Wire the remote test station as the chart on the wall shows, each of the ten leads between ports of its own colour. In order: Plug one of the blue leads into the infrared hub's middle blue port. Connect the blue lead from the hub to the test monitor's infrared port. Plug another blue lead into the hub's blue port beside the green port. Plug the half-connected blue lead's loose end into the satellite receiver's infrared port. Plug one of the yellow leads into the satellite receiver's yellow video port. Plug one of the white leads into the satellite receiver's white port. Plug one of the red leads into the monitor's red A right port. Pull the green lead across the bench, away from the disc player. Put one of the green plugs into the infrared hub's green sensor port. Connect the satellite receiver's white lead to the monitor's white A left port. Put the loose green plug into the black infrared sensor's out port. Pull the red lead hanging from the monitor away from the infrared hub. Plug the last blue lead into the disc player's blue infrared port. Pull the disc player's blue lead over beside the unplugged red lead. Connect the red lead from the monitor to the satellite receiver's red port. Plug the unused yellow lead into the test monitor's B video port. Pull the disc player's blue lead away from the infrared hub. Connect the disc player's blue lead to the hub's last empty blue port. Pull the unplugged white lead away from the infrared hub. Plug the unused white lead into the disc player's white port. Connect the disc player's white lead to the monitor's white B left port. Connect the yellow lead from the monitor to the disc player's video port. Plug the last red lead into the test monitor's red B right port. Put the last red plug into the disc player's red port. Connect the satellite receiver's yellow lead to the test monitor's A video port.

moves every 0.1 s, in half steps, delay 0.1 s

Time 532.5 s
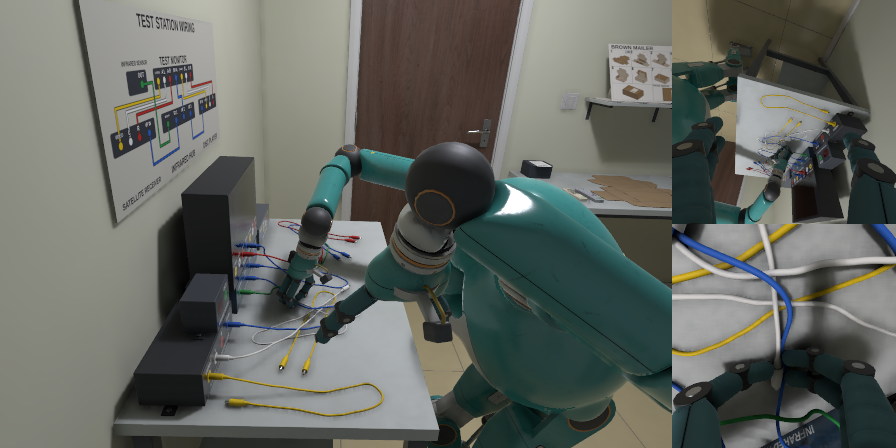C523 R477655479475597499447486416008t500482629i512506631m488508631e512578549 L517582357489591541403500475126t500575645i512426647m488426647e585567316

Rt500512495i500493495m500491495
Rt500515493i500489494m500488493
hold
R504504499
R511496497
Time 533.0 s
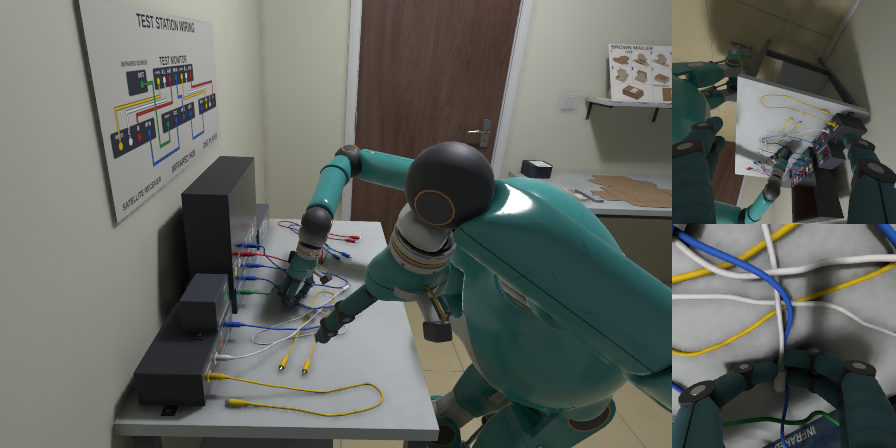C523 R477655480476597499447486416004t500486628i512507630m488508632e512579550 L517582357489591541403500475126t500575645i512426647m488426647e585567316

R517490493t500512494
R518484489t500511495m500489493
R516480488t500509496i500491495m500490494
R513474491t500510495i500490495m500489494
R506476495t500509495i500491495m500490494
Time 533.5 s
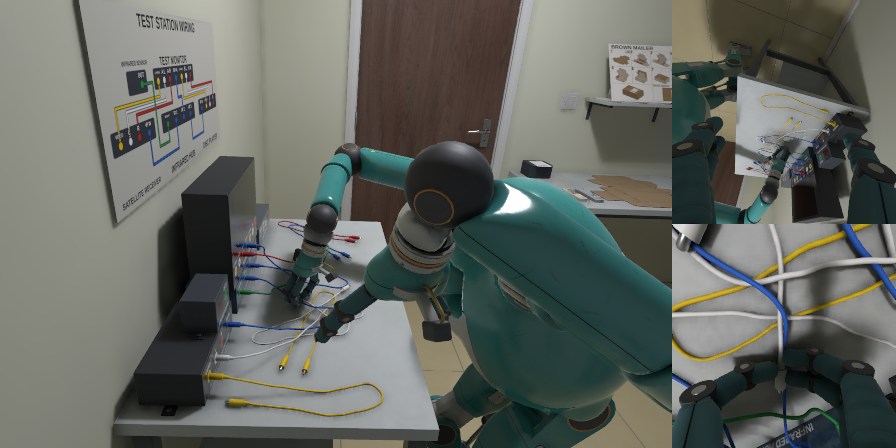C523 R481652478476597499447486416004t500486629i512506631m488507632e512577549 L517582357489591541403500475126t500575645i512426647m488426647e585567316

Rt500509496
hold
hold
R496482501505492497500
R489466501511482493500
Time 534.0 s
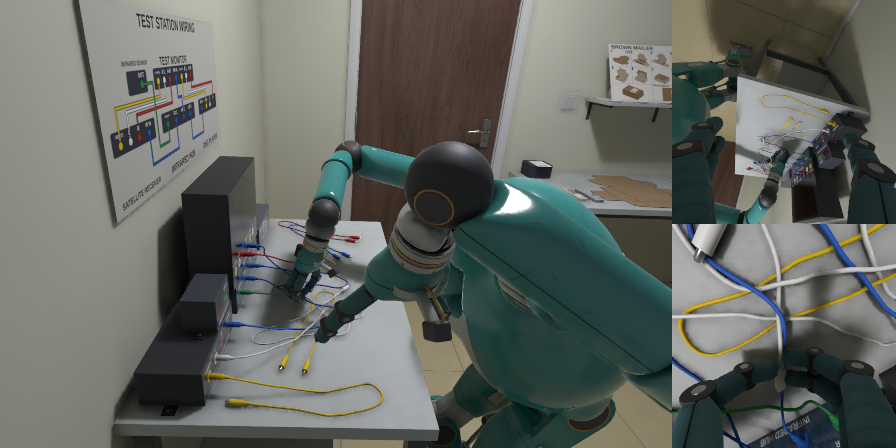C523 R482649477476597499447486416004t500486629i512506631m488507632e512575549 L517582357489591541403500475126t500575645i512426647m488426647e585567316

R477456501518472489500
R466454502525464487500
R457450504532454485500t500510495i500490494
R453450503536448484500t500511494i500489494m500489494e483468438
R453452503534452490500t500512493i500488493m500488493e486468437
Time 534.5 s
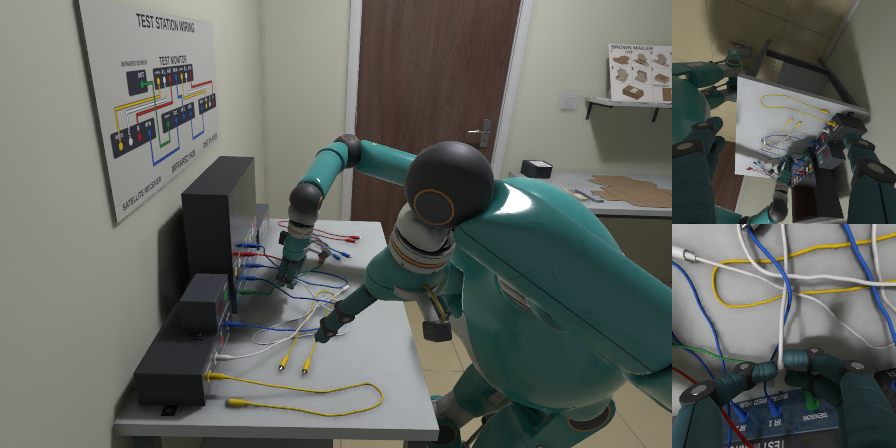C523 R475637478484598513474508404004t500486629i512506631m488507632e510569540 L517582357489591541403500475126t500575645i512426647m488426647e585567316

R456456501531460495500t500513493
R453474503524470497500m500487492
R451494502515480498500t500510495i500491494m500490494
R458500500
R469500499
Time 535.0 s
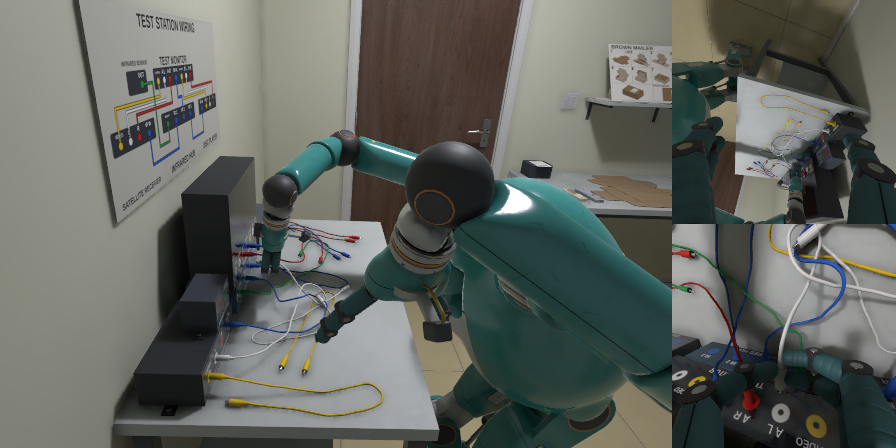C523 R462628479483593532508533406003t500486629i512506631m488507632e507564526 L517582357489591541403500475126t500575645i512426647m488426647e585567316

R484500499i500491495
R494500500501500502500
hold
hold
hold
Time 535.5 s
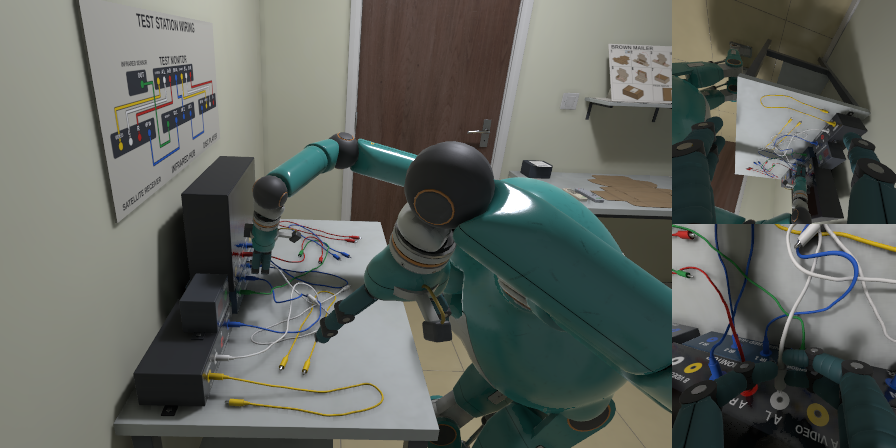C523 R457628479482593533509534407004t500486629i512506632m488507632e506565524 L517582357489591541403500475126t500575645i512426647m488426647e585567316

R496502501t500511494i500490493
R489504501499502502500i500489493m500489493
R485506500t500512493
R485504500
R489500501
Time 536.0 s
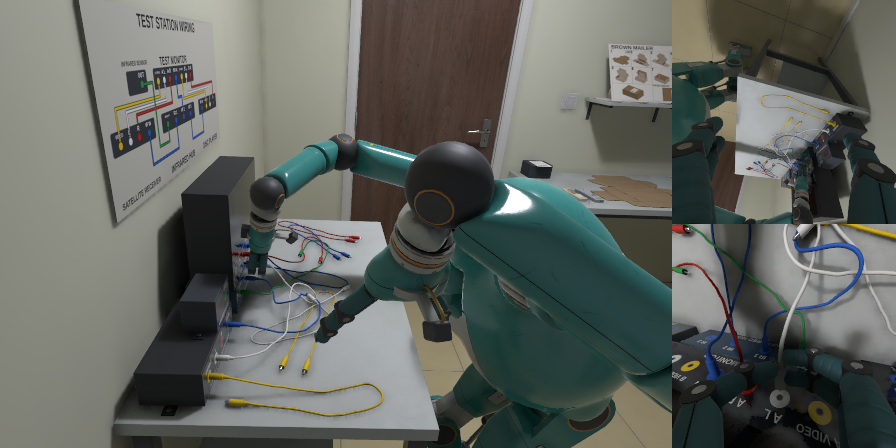C523 R454629479482593533507534406003t500486629i512506632m488507632e505566523 L517582357489591541403500475126t500575645i512426647m488426647e585567316

R492500500499500502500
R490500499
R489500501
R489498501
R485498500t500513492i500488492m500487492
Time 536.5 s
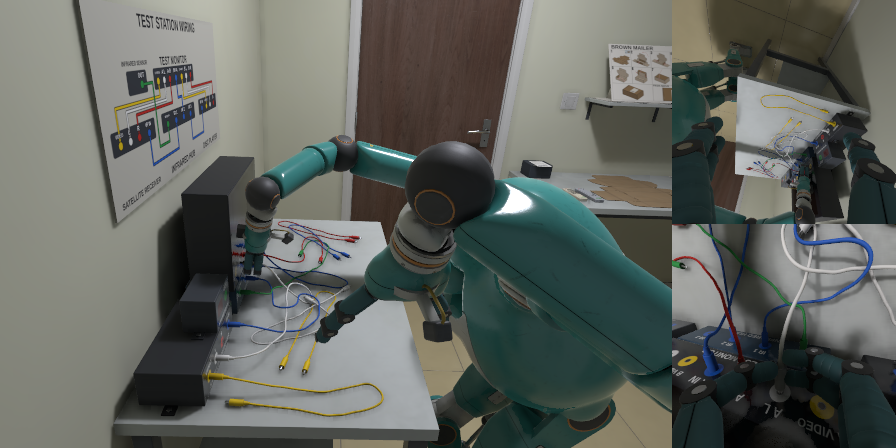C523 R453629479481593532507534406003t500486629i512506632m488507632e505567522 L517582357489591541403500475126t500575645i512426647m488426647e585567316

R484496499t500515491i500486491m500486491
R481496501t500516490i500485490m500485490
R481496501
Ri500486491
R496498499
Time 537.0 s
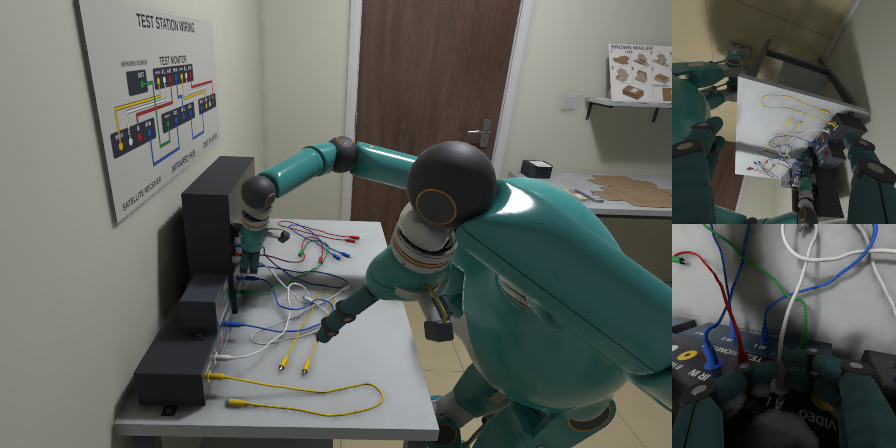C523 R450629479481593533507534406003t500486629i512505631m488507632e505567521 L517581357489591541403500475126t500575645i512426647m488426647e585567316

R504500501
hold
R504500499t500515491i500487492m500486491
Rt500514492i500488493m500487492
Rt500513493i500489494m500488493
Rt500513492i500489493m500488492
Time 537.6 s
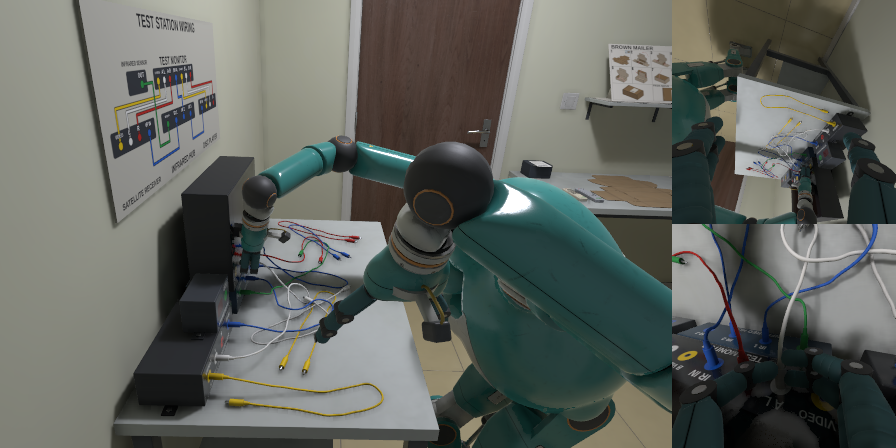C523 R451629479481593532507534406003t500486629i512505631m488507632e505567521 L517582357489591541403500475126t500575645i512426647m488426647e585567316

Rt500510494i500494495m500493494
Rt500502498i500504498m500503497
Rt500496500i500511499m500510499
Rt500495500i500511499m500510499
Rt500495501i500509500m500509500
Ri500504500m500504500
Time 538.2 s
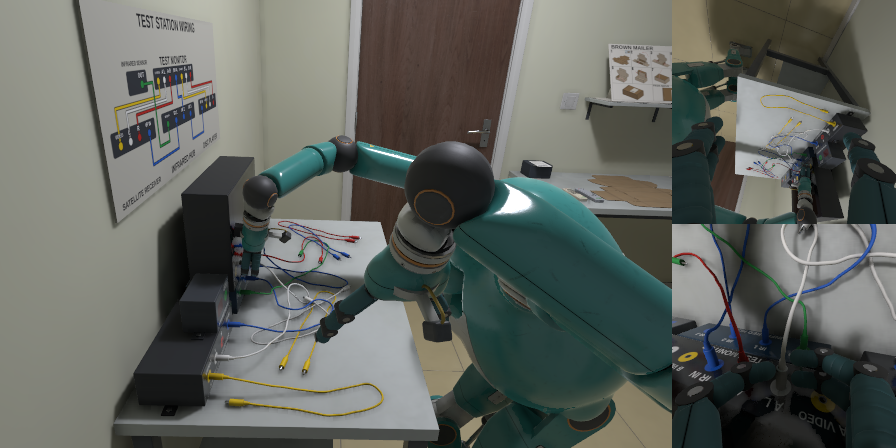C523 R451629479481593532507534406016t500482629i512515630m488515630e505567521 L517582357489591541403500475126t500575645i512426647m488426647e585567316

Rt500499500
R500498500
R507486496t500501500e502486499
R519472491e506476502
R537468501498494499500e512474529
R550474521494484498500e519474562
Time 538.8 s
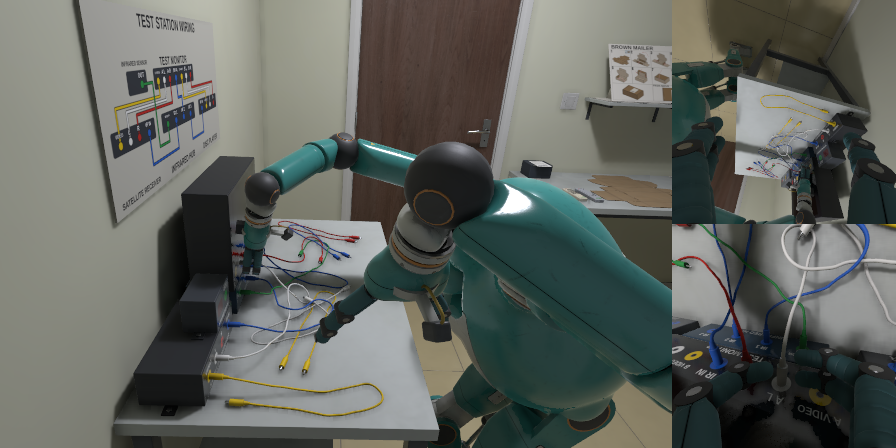C523 R454624478480593532508534406019t500481629i512518630m488518630e507563524 L517581357489591541403500475126t500575645i512426647m488426647e586567316

R549498561489470497500
R539514593483458495500
R533520612480446492500
R534518617478438489500
R534516617477434487500e599516628
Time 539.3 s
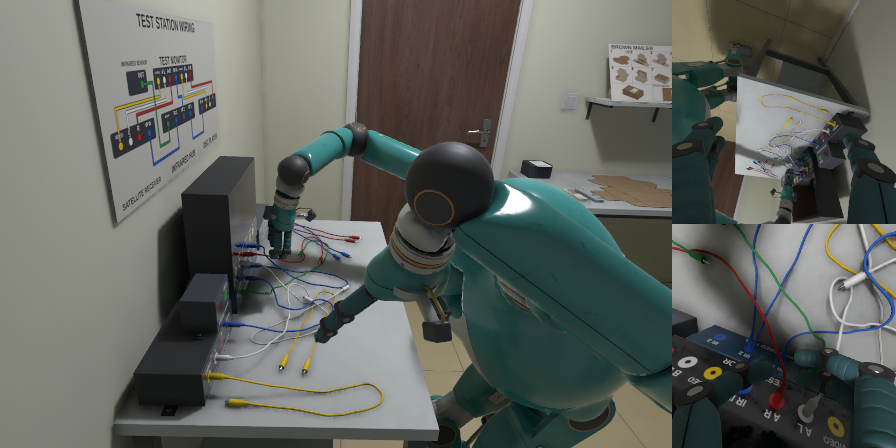C523 R465625496476596514539522411019t500481629i512518630m488518630e517563553 L517582357489591541403500475126t500575645i512426647m488426647e585567316

R532514614477432485500e597512600
R531516612480432482500e582514573
R528522609485436481500e559516547
R524534599489442482500e537514528
R522544586490450484500
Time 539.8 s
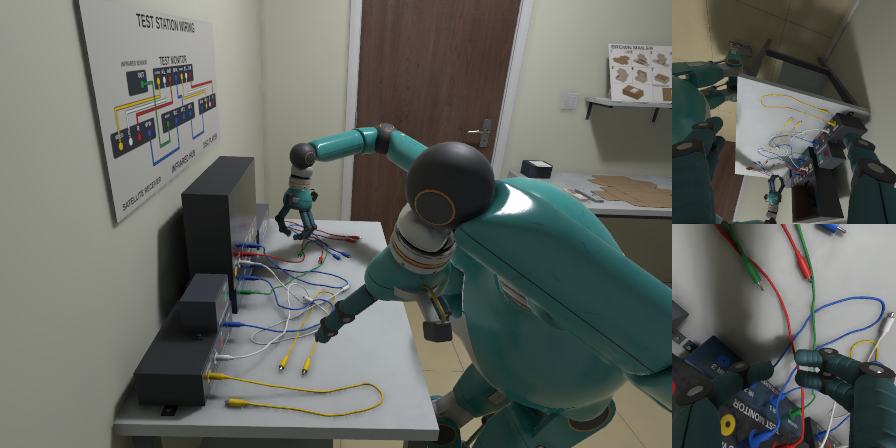C523 R474630527492598484586499449019t500481629i512518630m488518630e541567578 L517582357489591541403500475126t500575645i512426647m488426647e585567316

R517550568493462488500
R514552550497472489500
R509548532500482494500
R505542518501490498500
R502524507
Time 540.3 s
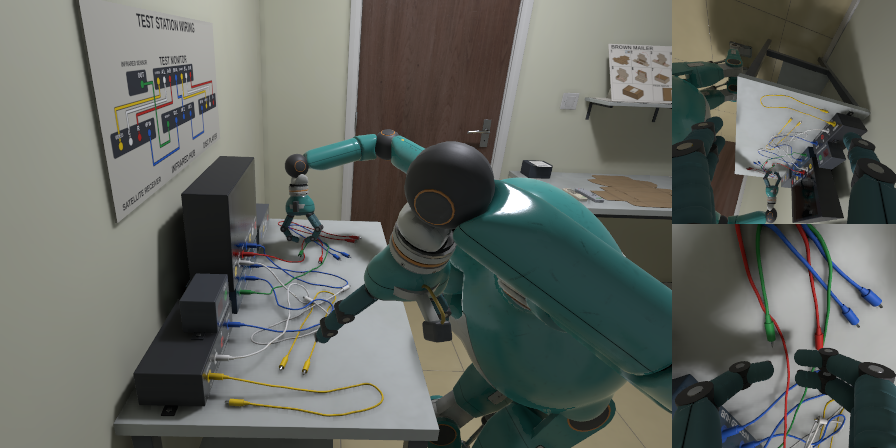C523 R479644545509597478597486481019t500481629i512518630m488518630e543573581 L517582357489591541403500475126t500575645i512426647m488426647e585567316

R499508502
hold
hold
R496510513498500499500
R492520525494500500500
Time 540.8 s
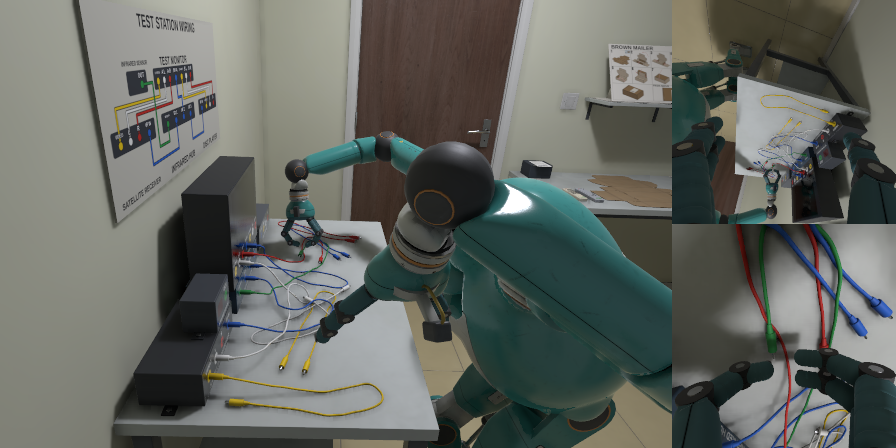C523 R479647546509597478597486482019t500481629i512518630m488518630e543574581 L517582357489591541403500475126t500575645i512426647m488426647e585567316

R495532524494502500500
R497538516496502501500
R498534508498500501500
R499526502
hold
